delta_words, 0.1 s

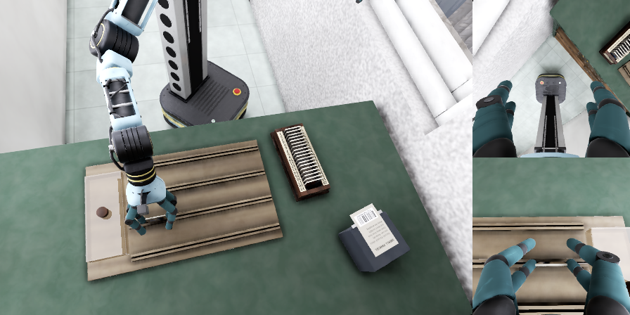R -133 694 117, 12 82 -56, -98 0 -22, 45, tips 19 -31 131, 19 30 131, -19 32 131, -19 -32 131. L 362 424 679, 0 100 0, -54 0 -84, 112, tips 19 66 131, 19 -66 131, -19 -66 131, -19 66 131. Base. Camera 759, 9 92 39, 100 -10 0

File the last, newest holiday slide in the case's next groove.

R right 0 open 1t500500500i500501501m500499500r500501501 L right 0 tipaway 0 B500500500
